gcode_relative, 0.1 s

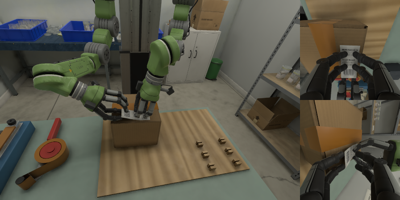R 503 -147 983, 5 82 -57, 4 57 82, 26, tips 18 -21 147, 18 21 147, -18 21 146, -18 -21 146. L 508 -75 969, -1 -26 -97, 100 -5 1, 11, tips 19 13 147, 18 -14 146, -18 -14 146, -18 14 146. Base. Camera 917 -145 1365, -76 19 -62, 19 98 7

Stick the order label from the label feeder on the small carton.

T1 G91 G1 X-1.0 Y-2.9 Z-0.7
T2 G91 G1 X0.0 Y0.0 Z0.0 A0.0 B0.0 C0.0 S15.8
